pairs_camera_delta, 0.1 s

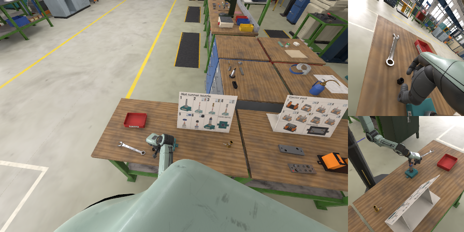R -146 229 966, 0 61 79, -77 -51 40, 19, tips 22 29 128, 23 83 130, 8 52 87, -13 49 77. Base. Head -62 52. Camera 926, 0 -62 -79

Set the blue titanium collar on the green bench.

position x=+18 y=-34 z=-34 rotation rx=-0.2 ry=+0.0 rz=+0.0 grip=+6 thumb thumb_x=+0 thumb_y=-3 thumb_z=+0 index index_x=-1 index_y=+4 index_z=+0 middle middle_x=+0 middle_y=+0 middle_z=+2 ring ring_x=+0 ring_y=-1 ring_z=+3 | base forward=+0 left=+0 turn_left=+0.0
